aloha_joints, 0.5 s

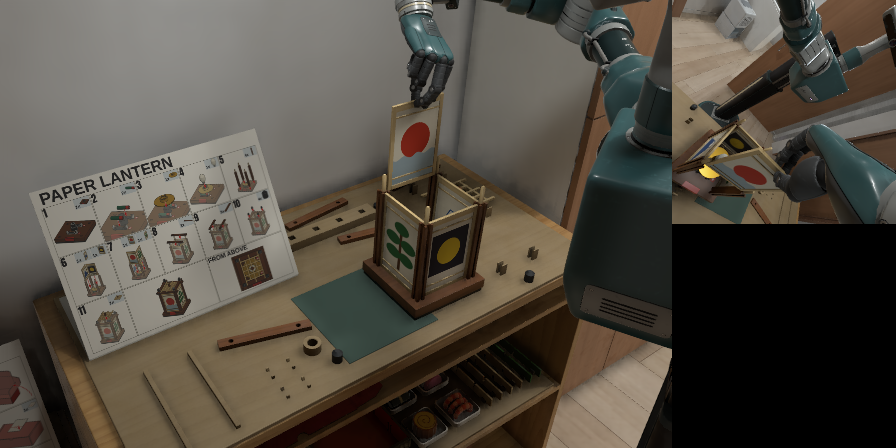R joints 113 62 -102 88 145 -106 -122, 444 -241 375, 11 32 -94, -88 47 6, 0, tips 15 37 124, 24 52 125, 6 53 124, -10 43 56, -22 42 51. Torso joints 699. Base. Camera 49 780 881, 39 -71 -58, -88 -48 0
[1.972, 1.075, -1.773, 1.529, 2.531, -1.851, -2.130, 0.00, 0.015, 0.037, 0.124, 0.024, 0.052, 0.125, 0.006, 0.053, 0.124, -0.010, 0.043, 0.056, -0.022, 0.042, 0.051, 0.699, 0.000, 0.000, 0.000]

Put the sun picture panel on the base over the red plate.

[1.959, 1.080, -1.788, 1.541, 2.519, -1.829, -2.146, 0.00, 0.017, 0.050, 0.119, 0.022, 0.045, 0.122, 0.006, 0.048, 0.122, -0.011, 0.042, 0.056, -0.022, 0.042, 0.050, 0.699, 0.000, 0.000, 0.000]
